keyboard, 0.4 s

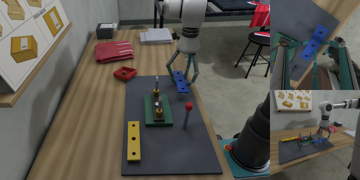R 185 470 616, 0 100 0, 100 0 -1, 46, tips 0 -33 199, 23 15 198, -23 15 199. Camera 542, -2 64 77, 100 4 0

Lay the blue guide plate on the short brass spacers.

> a38 r64 s42 x15 index 1 0 0 middle -1 0 0
